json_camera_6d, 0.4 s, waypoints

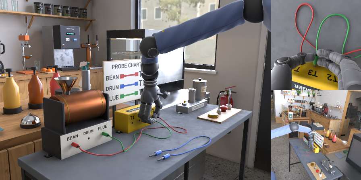R 78 143 1158, 6 93 36, -61 32 -73, 4, tips 0 -14 158, 15 11 160, -15 14 161. Base. Camera 397, 1 -98 -19
{"arm": {"position": [0.078, 0.143, 1.158], "rotation": [0.793, 0.170, -0.585, -0.606, 0.321, -0.728], "gripper": 0.004, "thumb": [0.000, -0.014, 0.158], "index": [0.015, 0.011, 0.160], "middle": [-0.015, 0.014, 0.161]}, "base": [0.000, 0.000, 0.000]}

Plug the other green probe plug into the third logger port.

{"arm": {"position": [0.068, 0.141, 1.166], "rotation": [0.793, 0.175, -0.584, -0.607, 0.322, -0.727], "gripper": 0.000, "thumb": [0.000, 0.003, 0.147], "index": [0.015, -0.004, 0.151], "middle": [-0.015, -0.005, 0.151]}, "base": [0.000, 0.000, 0.001]}
